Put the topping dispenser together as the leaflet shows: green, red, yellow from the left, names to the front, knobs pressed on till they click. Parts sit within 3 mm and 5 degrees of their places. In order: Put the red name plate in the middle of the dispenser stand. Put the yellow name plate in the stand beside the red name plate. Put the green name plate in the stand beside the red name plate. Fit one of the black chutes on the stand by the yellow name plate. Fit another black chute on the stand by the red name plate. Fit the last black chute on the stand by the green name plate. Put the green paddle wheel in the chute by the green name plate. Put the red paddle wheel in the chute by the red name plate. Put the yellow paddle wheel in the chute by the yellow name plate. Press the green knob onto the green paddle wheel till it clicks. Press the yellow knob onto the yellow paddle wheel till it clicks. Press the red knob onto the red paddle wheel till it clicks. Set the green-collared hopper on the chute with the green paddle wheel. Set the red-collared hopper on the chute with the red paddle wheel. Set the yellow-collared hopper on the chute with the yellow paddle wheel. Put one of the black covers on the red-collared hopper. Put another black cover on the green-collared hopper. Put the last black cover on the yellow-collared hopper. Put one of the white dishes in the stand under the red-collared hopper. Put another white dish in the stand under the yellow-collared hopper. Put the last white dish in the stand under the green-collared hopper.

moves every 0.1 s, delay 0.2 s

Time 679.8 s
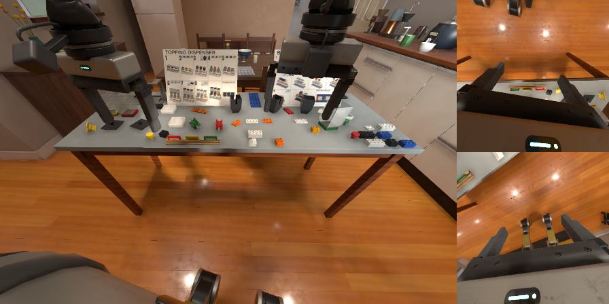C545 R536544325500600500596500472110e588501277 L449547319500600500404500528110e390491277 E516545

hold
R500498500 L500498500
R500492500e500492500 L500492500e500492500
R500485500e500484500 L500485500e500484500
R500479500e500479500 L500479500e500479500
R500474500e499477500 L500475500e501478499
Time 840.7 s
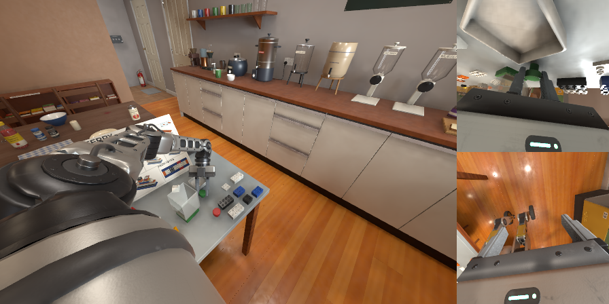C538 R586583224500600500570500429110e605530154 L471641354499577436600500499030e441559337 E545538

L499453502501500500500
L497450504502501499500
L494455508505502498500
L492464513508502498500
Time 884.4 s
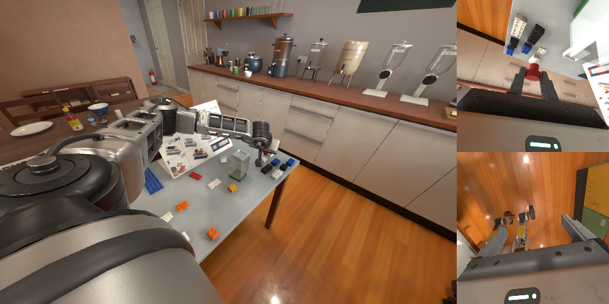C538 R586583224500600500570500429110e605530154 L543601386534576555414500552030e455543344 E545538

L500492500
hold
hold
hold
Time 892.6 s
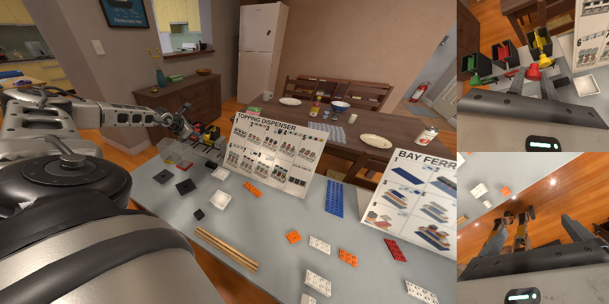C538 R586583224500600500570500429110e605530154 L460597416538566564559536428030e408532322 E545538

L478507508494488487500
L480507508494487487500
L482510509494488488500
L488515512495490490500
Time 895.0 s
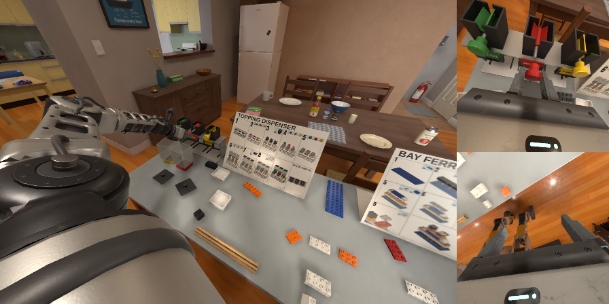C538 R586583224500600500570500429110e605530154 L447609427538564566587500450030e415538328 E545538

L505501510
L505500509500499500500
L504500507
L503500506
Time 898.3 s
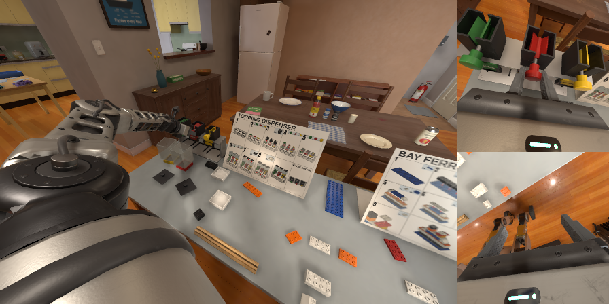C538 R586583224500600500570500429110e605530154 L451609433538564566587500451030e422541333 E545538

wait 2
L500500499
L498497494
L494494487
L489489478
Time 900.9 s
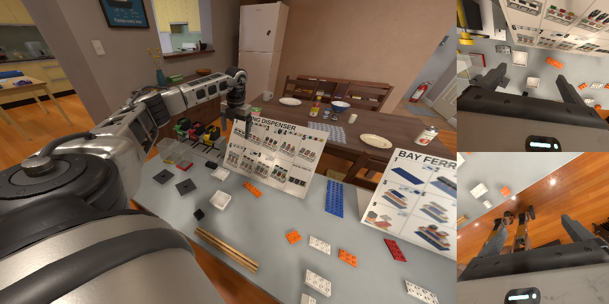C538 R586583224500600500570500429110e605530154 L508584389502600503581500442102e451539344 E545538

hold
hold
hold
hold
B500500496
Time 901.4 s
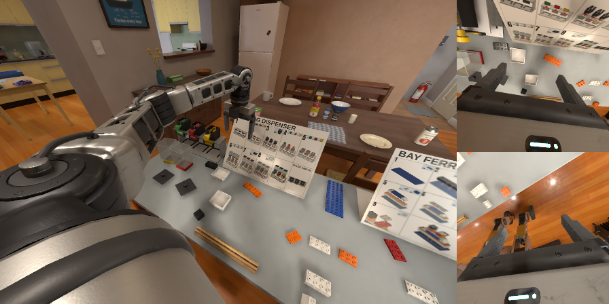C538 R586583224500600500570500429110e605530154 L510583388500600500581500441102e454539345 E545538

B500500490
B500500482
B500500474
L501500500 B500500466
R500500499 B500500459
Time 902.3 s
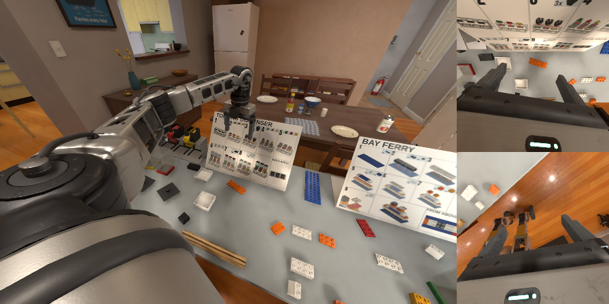C538 R586583224500600500570500429110e603530152 L510584388500600500581500441102e456539345 E545538

B500500430
B500500426
R500500499 L501500499 B500500423
B500500420
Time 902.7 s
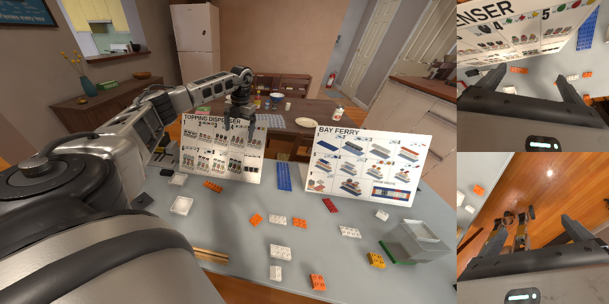C538 R586583224500600500570500429110e605530154 L511583388500600500581500441102e454539345 E545538

B500500418
B500500418
B500500418
B500500418
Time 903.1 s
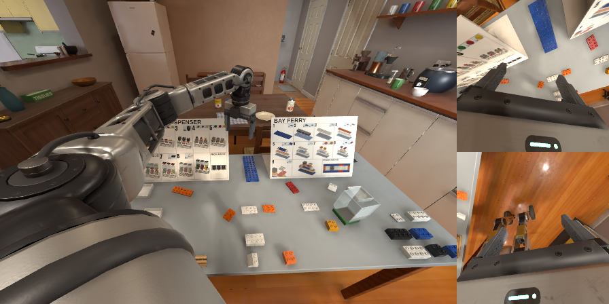C538 R586583224500600500570500429110e602530150 L511583388500600500581500441102e458539346 E545538

B500500419
B500500421
B500500424
B500500428
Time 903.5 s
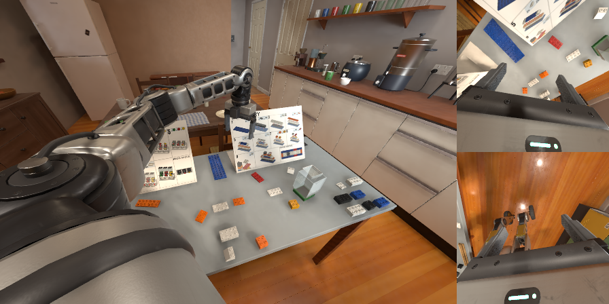C538 R586583224500600500570500429110e604530154 L511583388500600500581500441102e454539345 E545538

B500500432
B500500437
B500500442
L499500501 B500500448
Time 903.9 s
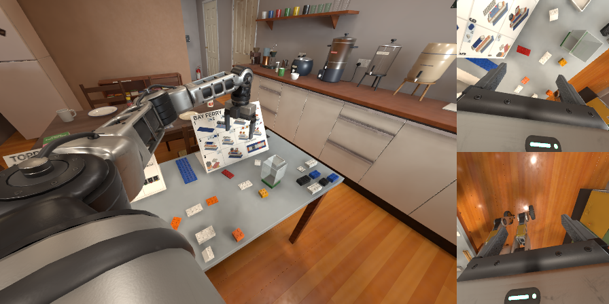C538 R586583224500600500570500429110e603530151 L511583388500600500581500441102e457539346 E545538

R500500501 B500500455
L499500500 B500500462
B500500469
L499500500 B500500477
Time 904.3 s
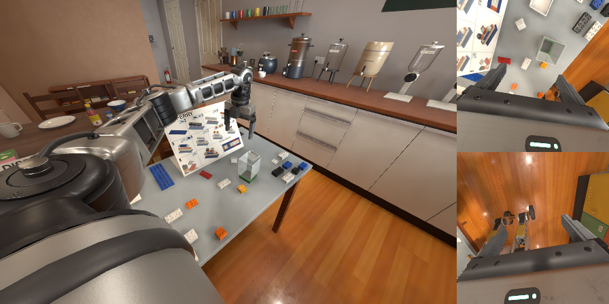C538 R586583224500600500570500429110e604530154 L511583388500600500581500441102e454539345 E545538

B500500485
R500500501 L498500500 B500500493
hold
hold
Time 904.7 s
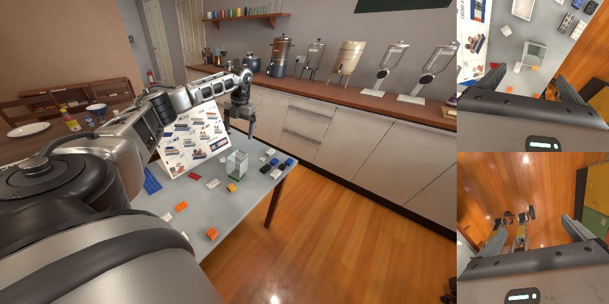C538 R586583224500600500570500429110e604530154 L510583388500600500581500441102e454539345 E545538

hold
hold
L500506500
L500513500
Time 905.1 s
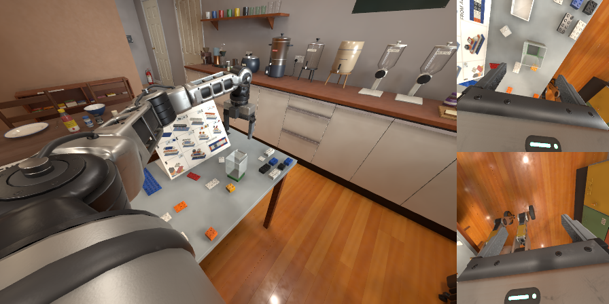C538 R586583224500600500570500429110e605530154 L510583388500600500581500441102e453539345 E545538

L500525500
L500535499
L500541499
L500539500
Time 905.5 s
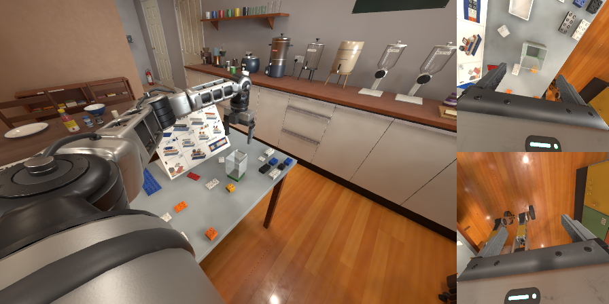C538 R586583224500600500570500429110e605530154 L510591388500600500581500441102e453541345 E545538

L500529500
L499518500
L500508500
hold
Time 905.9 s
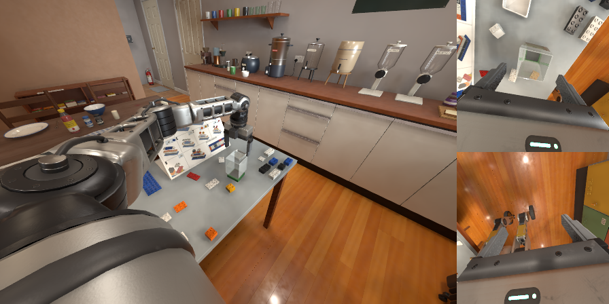C538 R586583224500600500570500429110e605530154 L510606388500600500581500441102e453546344 E545538

hold
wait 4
L500504499
L500510499
L500519498
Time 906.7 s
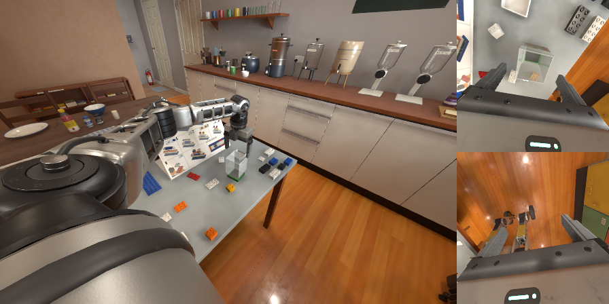C538 R586583224500600500570500429110e605530154 L510607388500600500581500441102e453547344 E545538

L500524498500499499500
L500524499
L500522500500500500500
L500517500
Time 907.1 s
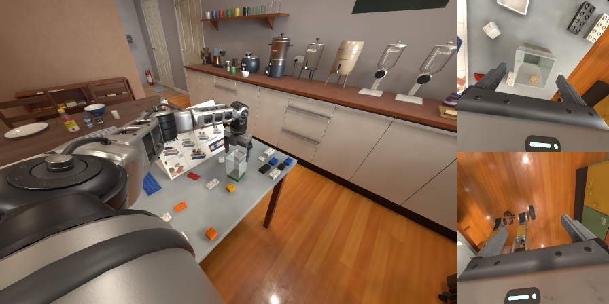C538 R586583224500600500570500429110e605530154 L510613387500600500581500442102e454550343 E545538

L500511500
hold
hold
L500500500500500500460
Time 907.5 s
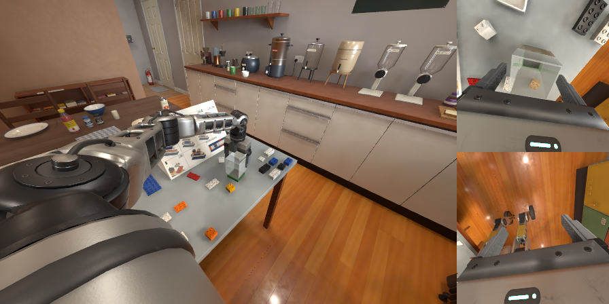C538 R586583224500600500570500429110e605530154 L510622387500600500581500442102e455553342 E545538

L500500500500500500460
L500500500500500500460
L500500500500500500490
L500500500500500500490
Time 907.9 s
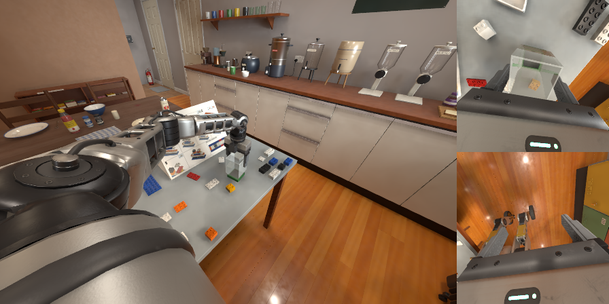C538 R586583224500600500570500429110e605530154 L510622387500600500581500442075e455553342 E545538

L500500500500500500490
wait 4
L500494500
L500486500
L498473501500499500500
L495461501500498500500
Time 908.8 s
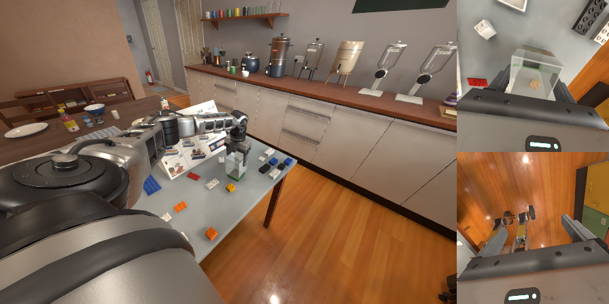C538 R586583224500600500570500429110e605530154 L510620387500600500581500442075e455553342 E545538

L490453503500496500500
L485450504500495500500
L482449504500494500500
L482448504500493500500
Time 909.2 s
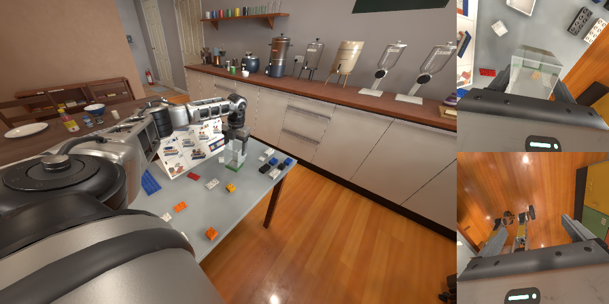C538 R586583224500600500570500429110e605530154 L507603388500600500584500445075e451547343 E545538

L482449505499493500500
L481450505499493500500
L483454504500494500500
L485460504500495500500
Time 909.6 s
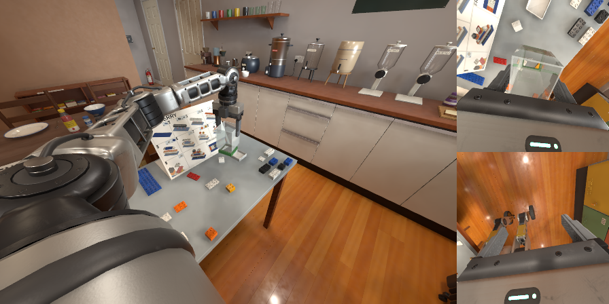C538 R586583224500600500570500429110e605530154 L499581390501600500589499454075e445539343 E545538

L489472503500496501500
L493483501
L497492500500499500500
hold
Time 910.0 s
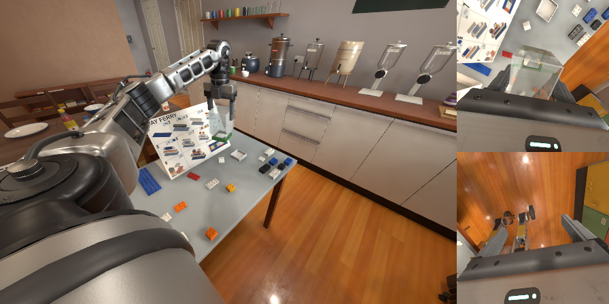C538 R586583224500600500570500429110e605530154 L493566391500600500592500461075e444534343 E545538

hold
hold
B498500500
B492500500
L500500500 B484500500
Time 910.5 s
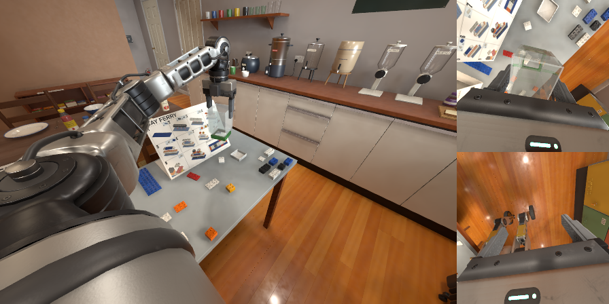C538 R586583224500600500570500429110e605530154 L492564391500600500592500461075e444533343 E545538

B475500500
B466500500
B459500500
B452500500
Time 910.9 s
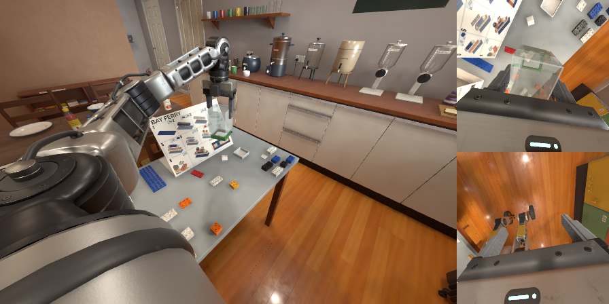C538 R586583224500600500570500429110e606530155 L493565391500600500592500461075e445533344 E545538

B447500500
B441500500
B437500501
B434500501
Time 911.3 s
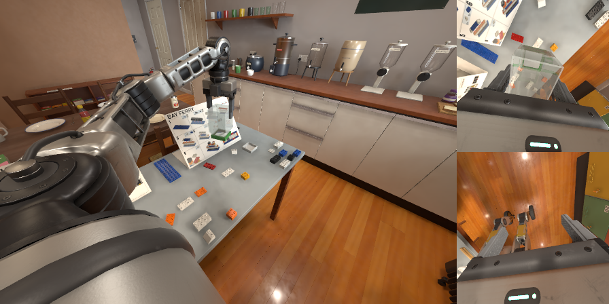C538 R586583224500600500570500429110e607530157 L493565391500600500592500461075e446533345 E545538

B432500500
B431500500
B430500500
B431500500
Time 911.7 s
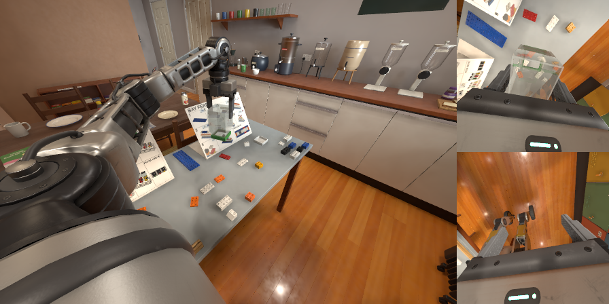C538 R586583224500600500570500429110e608530157 L493565391500600500592500461075e447533346 E545538

B434500500
B437500500
B441500500
B446500500
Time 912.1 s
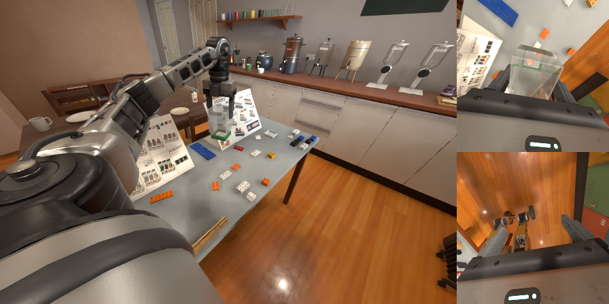C538 R587583224500600500570500429110e605530155 L493565392500600500592500461075e445533343 E545538

B453500500
B459500500
B467500500
B475500500
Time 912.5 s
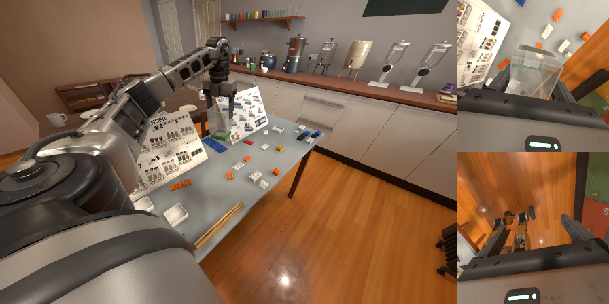C538 R587583224500600500570500429110e607530156 L493565392501600500592500461075e446533345 E545538

B483500500
B491500501
B497500503
B500500510
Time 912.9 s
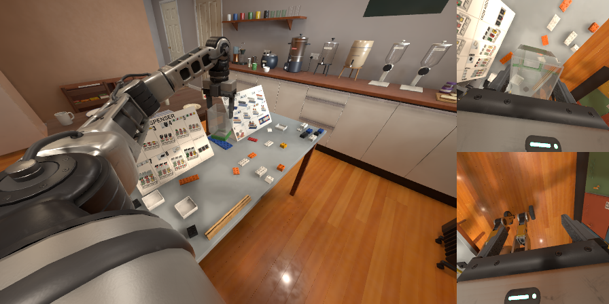C538 R587583224500600500570500429110e605530155 L493565392501600500592500461075e445533343 E545538

B501500520
L499499500 B500500530
L498499500 B499500539
R500500501 B499500548
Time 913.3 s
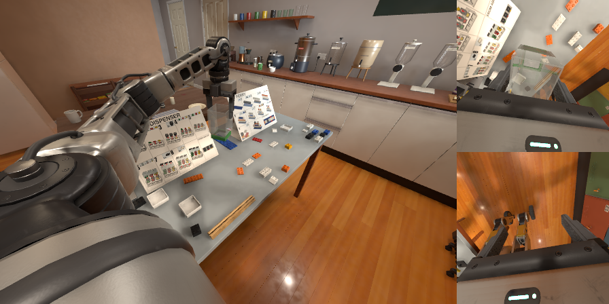C538 R586583224500600500570500429110e604530153 L493565391500600500592500461075e446533344 E545538

B500500556
L500500500 B500500562
B500500568
B500500573
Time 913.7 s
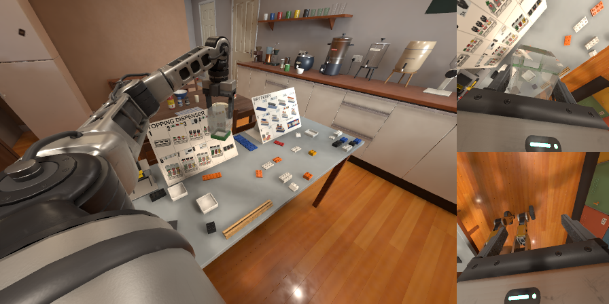C538 R587583224500600500570500429110e605530155 L492564392500600500592500461075e444533343 E545538

L499500500 B500500576
B500500578
B500500580
B500500580
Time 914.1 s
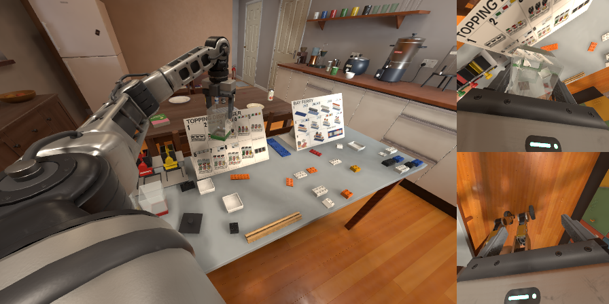C538 R587583224500600500570500429110e603530151 L492565391500600500592500461075e447533344 E545538

B500500578
B500500575
B500500571
B500500566
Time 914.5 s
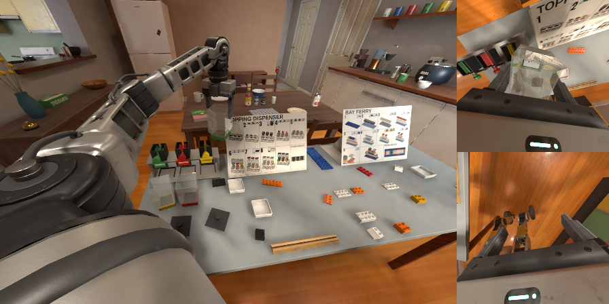C538 R587583224500600500570500429110e603530151 L492565391501600500592499461075e447533344 E545538

B500500560
B500500552
L501499500 B500500544
B500500535
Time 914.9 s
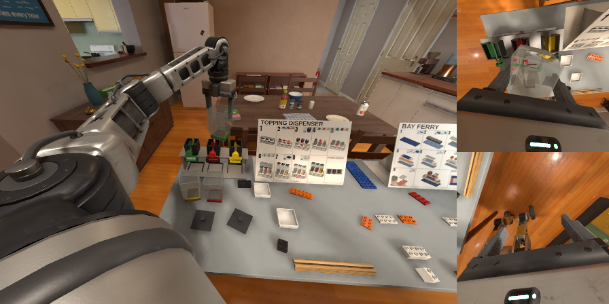C538 R587583224500600500570500429110e604530152 L492565391501600500592499461075e446533344 E545538

R500500499 B500500526
L501499499 B500500516
R500500499 L502499499 B500500507
hold
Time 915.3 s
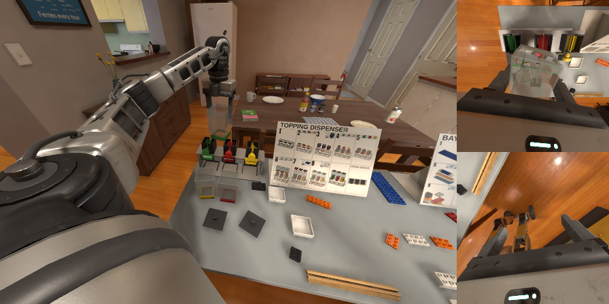C538 R587583224500600500570500429110e605530155 L492565392501600500592499461075e444533343 E545538

hold
hold
hold
L496499501500499500500
L492499502500497500500
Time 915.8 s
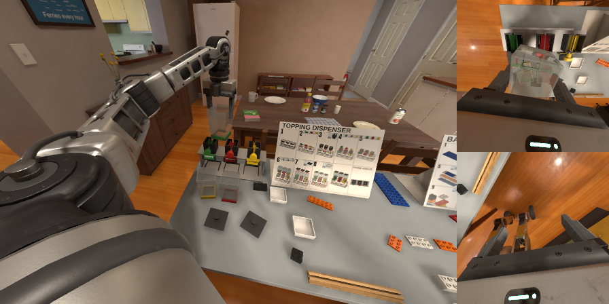C538 R586583224500600500570500429110e605530154 L493564391500600500592500461075e444533343 E545538

L484500503500493500500
L478501505500490500500
L474502506500489500500
L475505506500490500500
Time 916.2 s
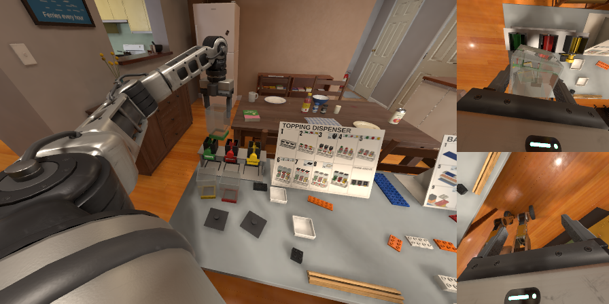C538 R586583224500600500570500429110e605530154 L489564392500600500594500466075e442533343 E545538

L481512504500492501500
L488517502500495501500
L495515501
L499511501
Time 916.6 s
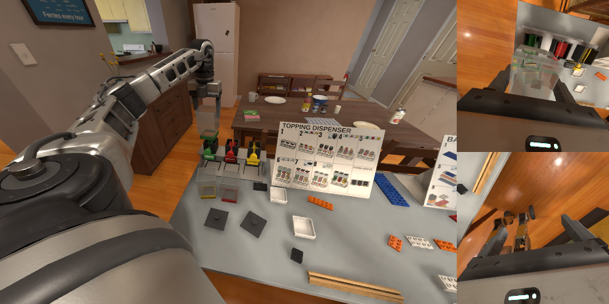C538 R587583224500600500570500429110e605530154 L479567395500600500598500480075e436534341 E545538

L500506500
hold
hold
hold
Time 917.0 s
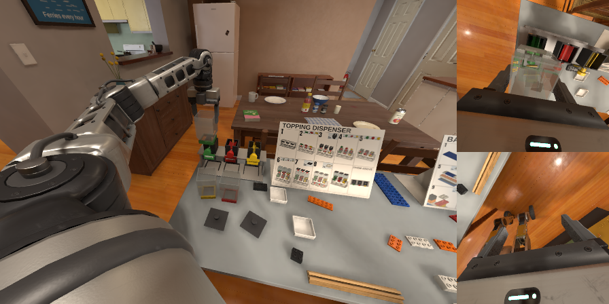C538 R586583224500600500570500429110e605530154 L478573395500600500598500482075e435535340 E545538

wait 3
L500500503501500499500
L499501507502500498500
L498503511503500496500
L498505514504500494500
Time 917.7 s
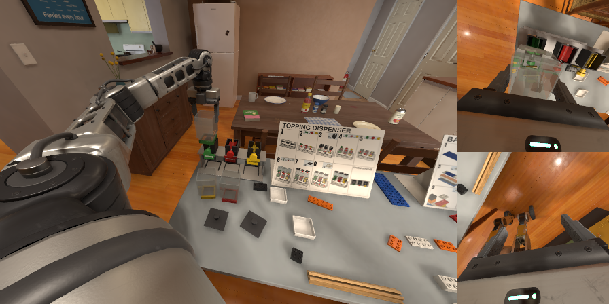C538 R586583224500600500570500429110e605530154 L478573395500600500598500482075e435535340 E545538

L498506512503500496500
L499507506501500498500
L500506502
L500505501
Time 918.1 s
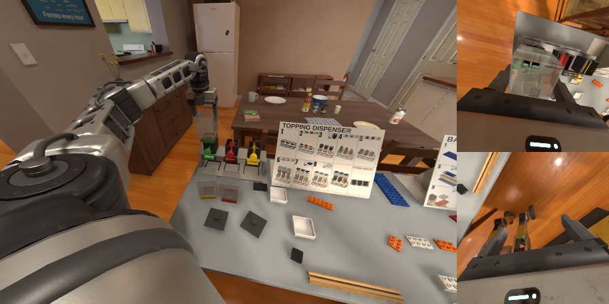C538 R587583224500600500570500429110e605530154 L477575401507600505598494482075e434536340 E545538

L502503502
L505502503
L505502503499500502500
L504504502498500504500
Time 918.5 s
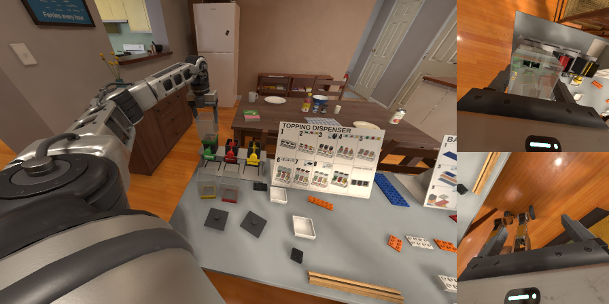C538 R587583224500600500570500429110e605530154 L478577402507600505598494482075e434536340 E545538

L503505502498500504500
L502505501498500503500
L501504501498500502500
L501503501499500502500
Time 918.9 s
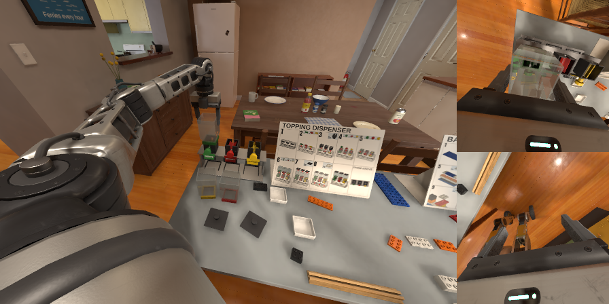C538 R586583224500600500570500429110e605530154 L479579403502600502598498482075e439537342 E545538

L500502500
L500501500
hold
hold
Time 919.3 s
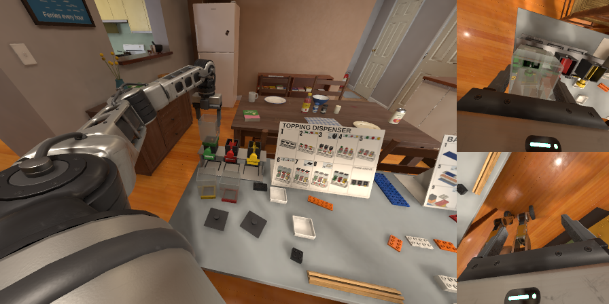C538 R586583224500600500570500429110e605530154 L479580403500600501598500482075e441537342 E545538

L500500500500500500510
L500499500
L500494500
L500486500
